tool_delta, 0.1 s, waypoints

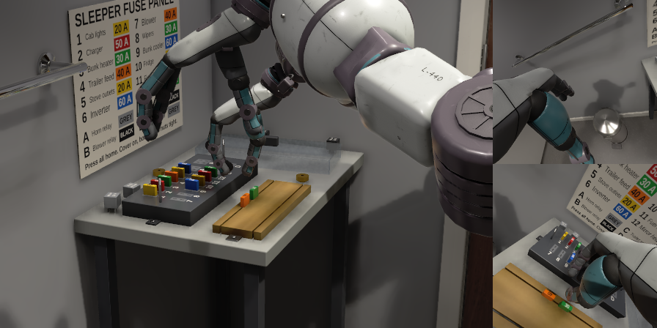R -22 503 1514, -1 100 0, -96 -1 30, 22, tips 22 37 153, 33 79 155, 9 79 155. L -63 308 1112, 0 100 0, 100 0 1, 119, tips 21 13 152, 30 -130 154, 6 -130 154. Base. Camera 1408, 0 31 95, 100 1 0

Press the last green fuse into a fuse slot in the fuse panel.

R474477508501499508499t500500500i500500500m500499499 L500500500 B500501500
